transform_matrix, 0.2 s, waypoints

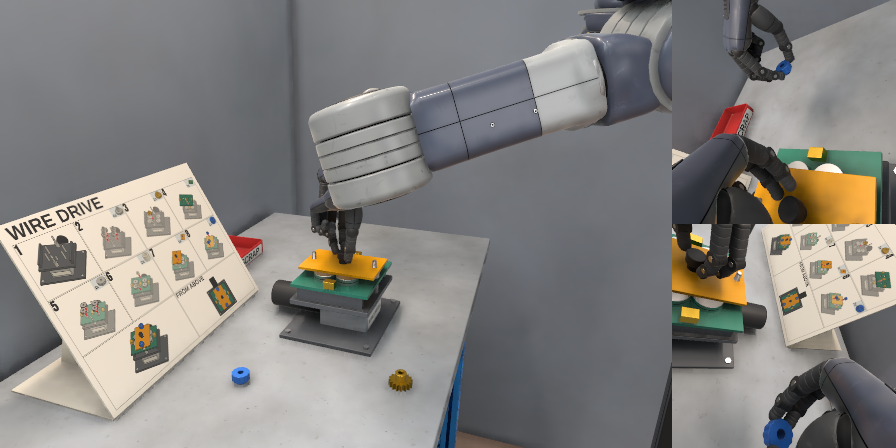R 567 -214 146, -8 -11 -99, 59 79 -13, 19, tips 14 28 123, 24 61 126, 6 63 126, -10 42 56, -22 42 51. L 487 -4 141, 0 0 -100, -65 76 0, 29, tips 15 -25 125, 24 -69 125, 6 -69 125, -10 -40 66, -22 -39 59. Base. Camera 194 794 486, 34 -88 -33, -93 -36 0
right matrix: -0.802 0.592 -0.077 0.567 0.597 0.795 -0.108 -0.214 -0.003 -0.133 -0.991 0.146; gripper: 0.019; thumb: 0.014 0.028 0.123; index: 0.024 0.061 0.126; middle: 0.006 0.063 0.126; ring: -0.010 0.042 0.056; little: -0.022 0.042 0.051
left matrix: -0.763 -0.646 -0.001 0.487 -0.646 0.763 0.000 -0.004 0.001 0.000 -1.000 0.141; gripper: 0.029; thumb: 0.015 -0.025 0.125; index: 0.024 -0.069 0.125; middle: 0.006 -0.069 0.125; ring: -0.010 -0.040 0.066; little: -0.022 -0.039 0.059
base: 0.000 0.000 0.000

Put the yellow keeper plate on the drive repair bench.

right matrix: -0.715 0.693 -0.092 0.569 0.699 0.710 -0.087 -0.230 0.005 -0.127 -0.992 0.056; gripper: 0.004; thumb: 0.017 0.049 0.117; index: 0.022 0.050 0.122; middle: 0.006 0.051 0.120; ring: -0.011 0.043 0.056
left matrix: -0.762 -0.647 -0.001 0.488 -0.647 0.762 -0.001 -0.003 0.001 0.000 -1.000 0.140; index: 0.024 -0.070 0.125; ring: -0.010 -0.040 0.065; little: -0.021 -0.039 0.059
base: 0.001 0.000 0.000
